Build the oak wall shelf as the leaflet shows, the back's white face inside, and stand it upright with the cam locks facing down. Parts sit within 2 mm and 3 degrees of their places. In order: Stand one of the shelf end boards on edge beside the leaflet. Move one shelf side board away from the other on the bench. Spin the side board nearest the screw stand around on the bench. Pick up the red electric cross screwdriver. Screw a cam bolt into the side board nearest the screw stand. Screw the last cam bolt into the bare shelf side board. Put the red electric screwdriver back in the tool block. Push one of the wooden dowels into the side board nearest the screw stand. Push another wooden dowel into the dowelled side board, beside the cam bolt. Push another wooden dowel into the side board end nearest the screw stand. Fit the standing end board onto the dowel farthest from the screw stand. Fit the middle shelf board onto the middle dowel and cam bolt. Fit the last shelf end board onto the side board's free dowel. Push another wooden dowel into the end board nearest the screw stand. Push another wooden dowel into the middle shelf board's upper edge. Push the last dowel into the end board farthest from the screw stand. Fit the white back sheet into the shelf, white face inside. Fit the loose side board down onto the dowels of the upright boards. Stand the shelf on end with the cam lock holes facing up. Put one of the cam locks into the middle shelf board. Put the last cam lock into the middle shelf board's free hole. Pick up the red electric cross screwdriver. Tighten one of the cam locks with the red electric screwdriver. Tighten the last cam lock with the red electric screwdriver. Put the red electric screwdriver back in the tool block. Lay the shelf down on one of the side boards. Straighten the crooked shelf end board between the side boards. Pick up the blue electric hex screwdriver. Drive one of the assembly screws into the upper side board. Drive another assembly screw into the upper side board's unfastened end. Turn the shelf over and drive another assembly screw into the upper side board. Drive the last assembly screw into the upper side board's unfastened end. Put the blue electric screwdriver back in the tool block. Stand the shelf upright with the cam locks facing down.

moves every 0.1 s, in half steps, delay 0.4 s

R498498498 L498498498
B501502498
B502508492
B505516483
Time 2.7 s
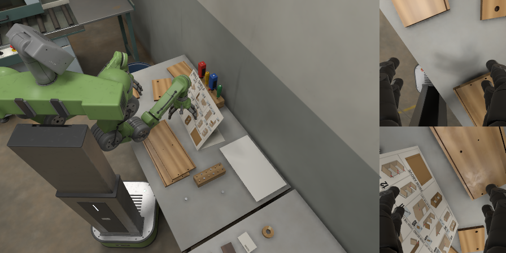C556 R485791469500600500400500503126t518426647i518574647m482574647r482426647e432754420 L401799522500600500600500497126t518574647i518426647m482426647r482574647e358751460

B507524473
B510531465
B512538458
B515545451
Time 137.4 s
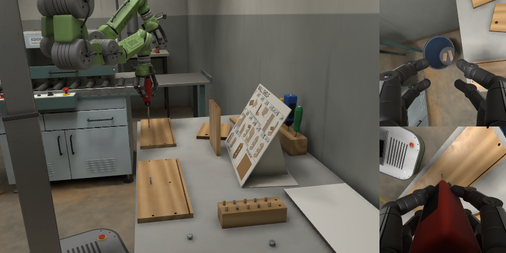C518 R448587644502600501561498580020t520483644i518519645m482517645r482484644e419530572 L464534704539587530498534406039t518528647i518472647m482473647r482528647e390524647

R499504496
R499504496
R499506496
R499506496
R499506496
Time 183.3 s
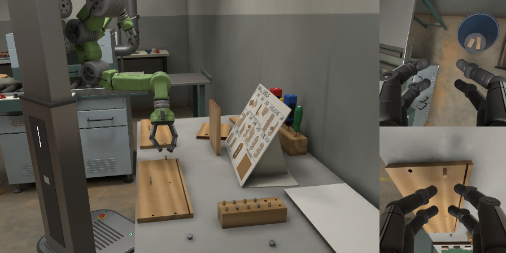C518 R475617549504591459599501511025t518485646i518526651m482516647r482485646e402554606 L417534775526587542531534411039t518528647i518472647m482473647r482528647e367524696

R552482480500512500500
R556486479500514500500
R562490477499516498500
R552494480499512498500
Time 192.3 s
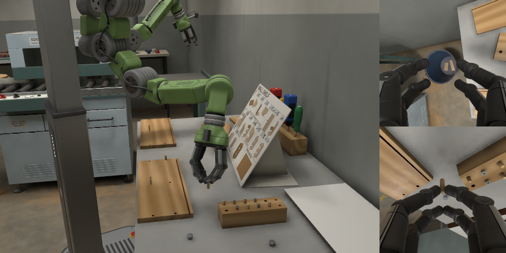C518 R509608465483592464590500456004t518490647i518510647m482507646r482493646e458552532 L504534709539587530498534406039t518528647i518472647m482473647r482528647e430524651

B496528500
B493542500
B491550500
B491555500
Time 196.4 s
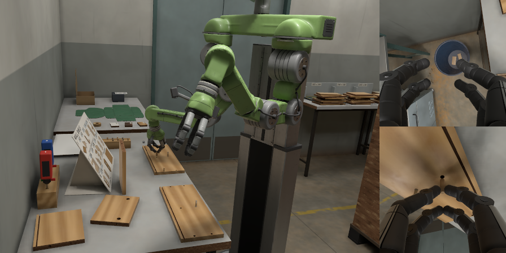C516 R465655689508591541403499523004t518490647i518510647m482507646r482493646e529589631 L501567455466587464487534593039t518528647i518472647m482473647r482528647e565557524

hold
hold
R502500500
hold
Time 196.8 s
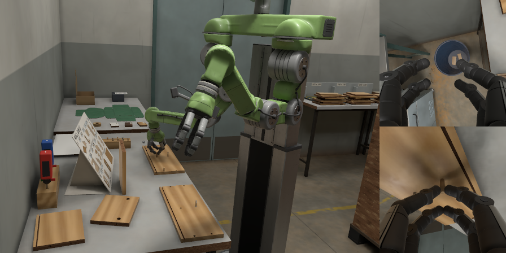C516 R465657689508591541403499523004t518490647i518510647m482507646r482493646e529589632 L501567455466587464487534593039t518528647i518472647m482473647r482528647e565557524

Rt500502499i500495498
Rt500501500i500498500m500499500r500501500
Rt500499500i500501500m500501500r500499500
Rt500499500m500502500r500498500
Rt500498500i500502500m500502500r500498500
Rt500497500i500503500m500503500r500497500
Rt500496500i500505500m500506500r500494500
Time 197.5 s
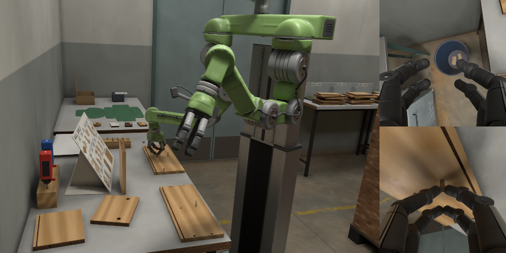C516 R465657689508591541403498523005t518490647i518511647m482507646r482493646e529589632 L501567455466587464487534593039t518528647i518472647m482473647r482528647e565557524

Ri500503500r500494500
hold
Rm500502501
R500496502
R500484502
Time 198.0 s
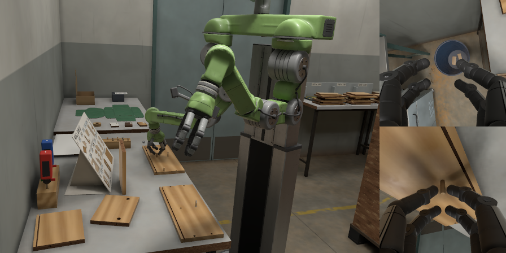C516 R465657689508591541403499523013t518486647i518515647m482512646r482488646e529589632 L501567455466587464487534593039t518528647i518472647m482473647r482528647e565557524

R504472499m500501500
R516476497
R526488497
R522498499
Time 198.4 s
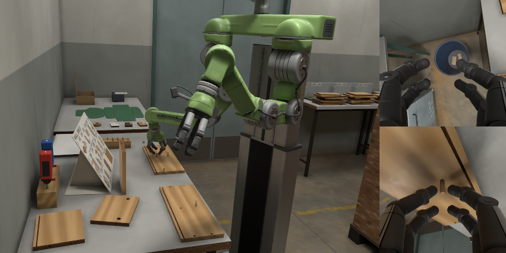C516 R465657689508591541403499523015t518485647i518516647m482515647r482485646e529589632 L501567455466587464487534593039t518528647i518472647m482473647r482528647e565557524

hold
R502504502
R500508500
R500510500
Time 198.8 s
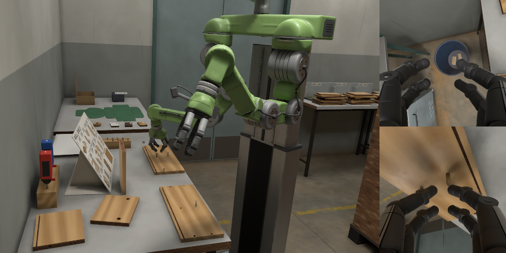C516 R468653689508591541403499523015t518485647i518516647m482516647r482485646e531588630 L501567455466587464487534593039t518528647i518472647m482473647r482528647e565557524

R502512500
R504514499r500499500
R504516499
R504518499i500502501
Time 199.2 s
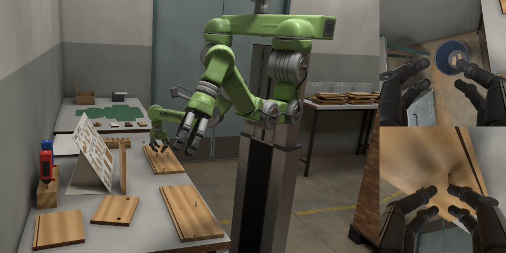C516 R468654689508591542403498523014t518485647i518515647m482516647r482485646e532588630 L501567455466587464487534593039t518528647i518472647m482473647r482528647e565557524

R504522499
R506524499i500503502
R508524498i500504503
R507524496i500505504
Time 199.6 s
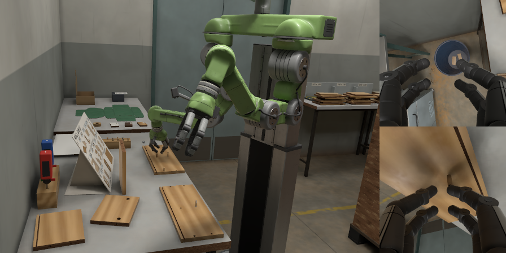C516 R468655689508591542403497523013t518485647i518514645m482516647r482485646e532589630 L501567455466587464487534593039t518528647i518472647m482473647r482528647e565557524

Ri500506504
hold
Ri500508505
Ri500509505
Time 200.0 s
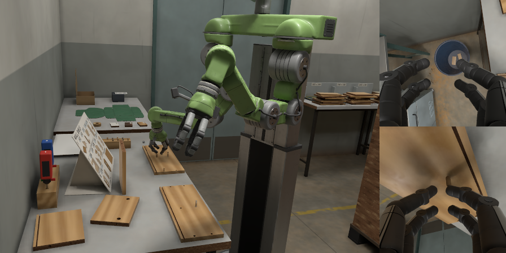C516 R467656689507591542403497523012t518485647i518512644m482516647r482484646e532589630 L501567455466587464487534593039t518528647i518472647m482473647r482528647e565557524

hold
R508518498i500510506
R506500499i500511506
R499482504499498496500i500511506
R478478521502492498500i500510504
R462482535502490498500i500500499
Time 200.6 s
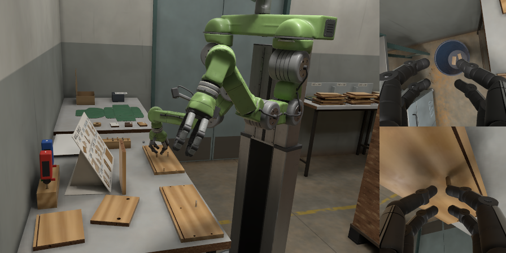C516 R467656689507591542403496523012t518485647i518512645m482516647r482484646e532589630 L501567455466587464487534593039t518528647i518472647m482473647r482528647e565557524

R462490535500490498500i500494497
R468494531500490500500i500493497
R471494529500490502500i500496498
R471494527500490500500
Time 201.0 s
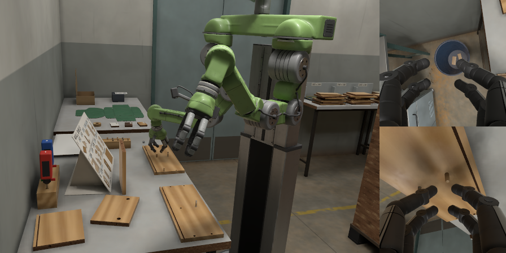C516 R466653691507591542402498521022t518485647i518523650m482516647r482484646e530589631 L501567455466587464487534593039t518528647i518472647m482473647r482528647e565557524

R470494525500490500500i500499499
R469494527500492500500
R462494535500490500500
R455492540500486500500
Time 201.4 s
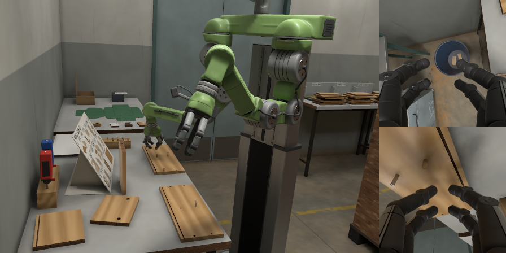C516 R458652698505591542401499513016t518485647i518516647m482516647r482484646e523589635 L501567456466587464487534593039t518528647i518472647m482473647r482528647e565557524

R459492537500486502500
R465492530500490502500
R471494527500492500500
R473492526500492500500
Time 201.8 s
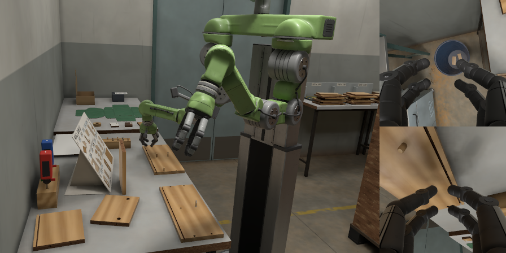C516 R450651704502591542400499506015t518485647i518515646m482516647r482484646e516588639 L501567455466587464487534593039t518528647i518472647m482473647r482528647e565557524

R473494526500490502500
R469494527500490502500
R462494533500488500500
R455490540500486500500
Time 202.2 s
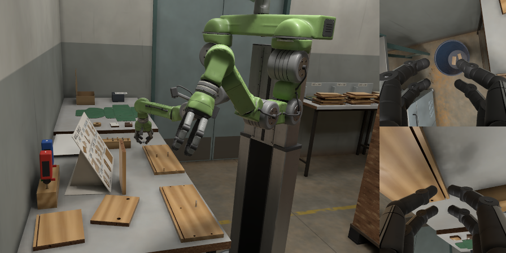C516 R442649711499591542400500498015t518485647i518515646m482516647r482484646e508586645 L501567456466587464487534593039t518528647i518472647m482473647r482528647e565557524

R459492537500488500500
R467492529500490500500
R470492525500490502500
R472492524500492502500
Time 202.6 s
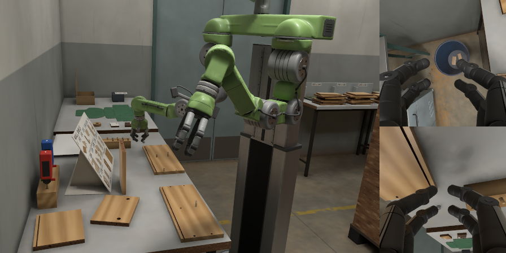C516 R434648717496591542400499490015t518485647i518515646m482516647r482484646e502584650 L501567456466587464487534593039t518528647i518472647m482473647r482528647e565557524

R473492526500492500500
R471492529500490500500
R466492532500488500500
R462492533500488500500
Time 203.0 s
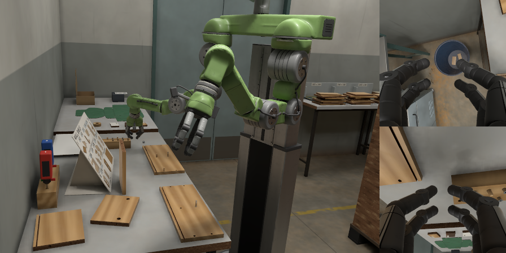C516 R426647724493591541401500483015t518485647i518515646m482516647r482484646e494580656 L500567456466587464487534593039t518528647i518472647m482473647r482528647e565557524

R474492522
R493496508500498502500
hold
hold
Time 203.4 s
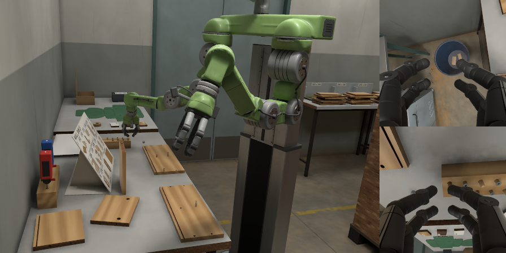C516 R418646730490591541403500475015t518485647i518515646m482516647r482484646e487575661 L501567456466587464487534593039t518528647i518472647m482473647r482528647e565557524

hold
hold
hold
R502498500
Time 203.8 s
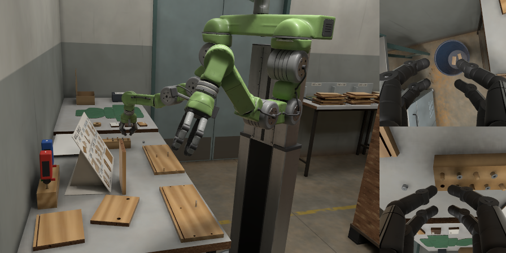C516 R415646733488591540404500472015t518485647i518515646m482516647r482484646e484573664 L501567456466587464487534593039t518528647i518472647m482473647r482528647e565557524

hold
R504496497
hold
hold
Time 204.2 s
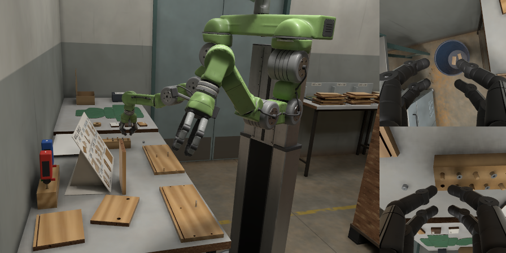C516 R415646733488591540404500472015t518485647i518515646m482516647r482484646e484573664 L501567456466587464487534593039t518528647i518472647m482473647r482528647e565557524

R504512499
R502524500
R502526500
R502524500
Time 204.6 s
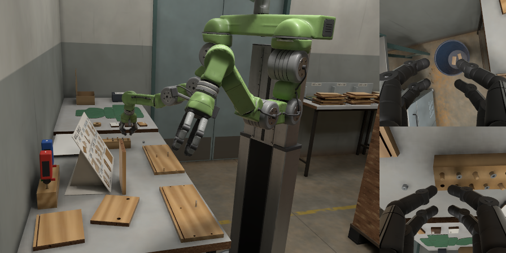C516 R415645733488591541404500472015t518485647i518515646m482516647r482484646e484573664 L501567456466587464487534593039t518528647i518472647m482473647r482528647e565557524

R504520497
R504510499
R504504499
hold
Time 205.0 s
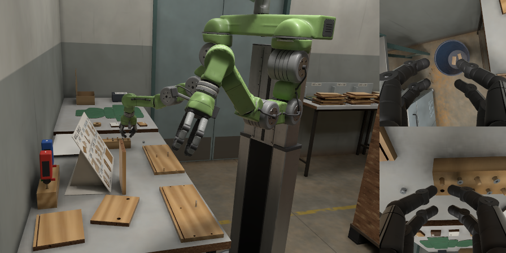C516 R415650733488591540404500472015t518485647i518515646m482516647r482484646e483573665 L501567456466587464487534593039t518528647i518472647m482473647r482528647e565557524

hold
hold
Rt500502499i500499500m500497499r500501500
Rt500504499i500495499m500494498r500505499
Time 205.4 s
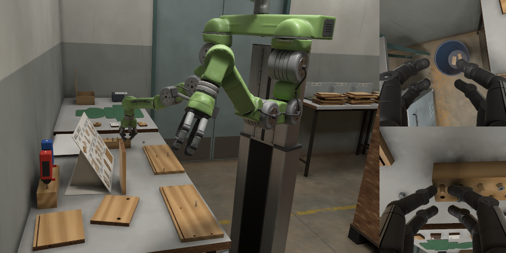C516 R415653733488591540404500472015t518485647i518515646m482516647r482484646e483573665 L501567456466587464487534593039t518528647i518472647m482473647r482528647e565557524

hold
Ri500496499
Rt500502499i500497499m500497499r500503499
hold
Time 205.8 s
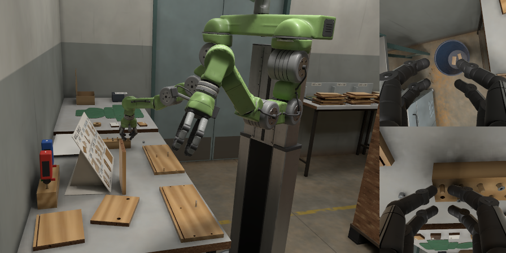C516 R415653733488591540404500472014t518485647i518515646m482515647r482484646e483573665 L501567456466587464487534593039t518528647i518472647m482473647r482528647e565557524

hold
Rm500499500
hold
hold
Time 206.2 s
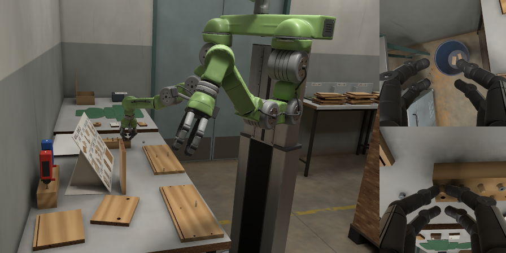C516 R415653733488591540404500472007t518488646i518511645m482510645r482489645e483573665 L501567456466587464487534593039t518528647i518472647m482473647r482528647e565557524

hold
hold
hold
hold
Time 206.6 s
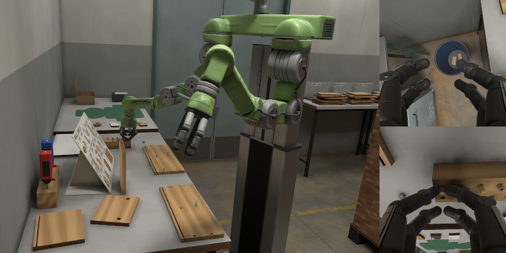C516 R415653733488591540404500472006t518489645i518511645m482508645r482490645e483573665 L501567456466587464487534593039t518528647i518472647m482473647r482528647e565557524

hold
hold
hold
hold
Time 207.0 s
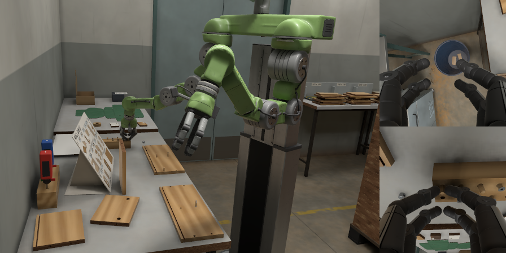C516 R415653733488591540404500472006t518489645i518511645m482508645r482490645e483573665 L501567456466587464487534593039t518528647i518472647m482473647r482528647e565557524

hold
hold
hold
hold
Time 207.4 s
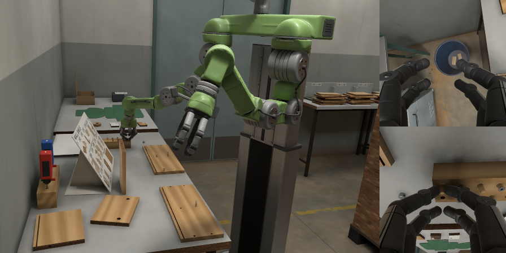C516 R415653733488591540404500472006t518489645i518511645m482508645r482490645e483573665 L501567456466587464487534593039t518528647i518472647m482473647r482528647e565557524

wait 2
R502486500
R502474500
R502468500t500501500
R504468499
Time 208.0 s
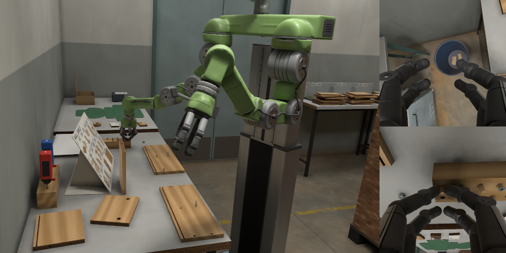C516 R415653733488591540404500472006t518489645i518511645m482508645r482490645e483573665 L501567456466587464487534593039t518528647i518472647m482473647r482528647e565557524

R510464500
R517460503i500498499
R531466502498500498500
R546474503t500502500
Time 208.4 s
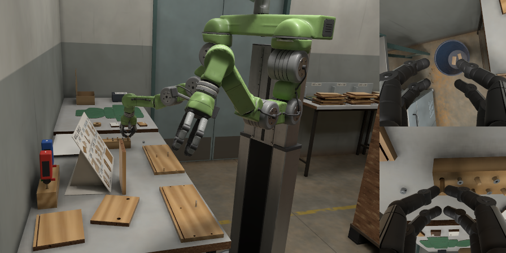C516 R415648733488591540404500472006t518489645i518511645m482508645r482490645e484573664 L501567456466587464487534593039t518528647i518472647m482473647r482528647e565557524

R564478501495500497500i500498500
R575482498
R567496500498500498500m500499500r500501500
R553512501i500497499
